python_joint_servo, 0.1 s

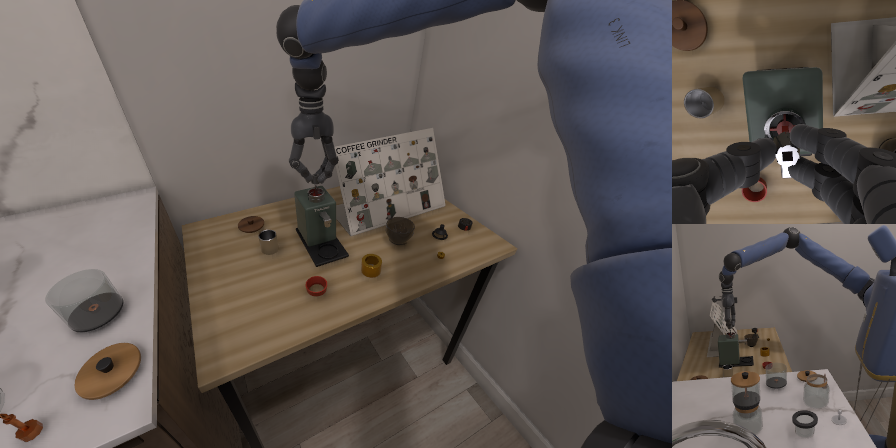R joints 125 25 -127 86 -71 32 -123, 869 -192 245, 0 0 -100, 0 -100 0, 10, tips 0 -18 176, 15 14 178, -15 15 178. Torso joints 564. Base. Head -17 37. Camera 140 -30 634, 76 -23 -61, -30 -96 0
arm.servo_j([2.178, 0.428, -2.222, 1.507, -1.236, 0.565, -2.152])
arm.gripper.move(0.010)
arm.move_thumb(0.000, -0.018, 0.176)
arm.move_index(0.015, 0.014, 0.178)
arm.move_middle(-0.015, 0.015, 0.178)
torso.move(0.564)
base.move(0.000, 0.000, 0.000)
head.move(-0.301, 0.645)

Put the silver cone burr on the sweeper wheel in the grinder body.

arm.servo_j([2.172, 0.429, -2.221, 1.509, -1.232, 0.559, -2.149])
arm.gripper.move(0.000)
arm.move_thumb(0.000, -0.009, 0.172)
arm.move_index(0.015, 0.007, 0.175)
arm.move_middle(-0.015, 0.010, 0.176)
head.move(-0.299, 0.646)
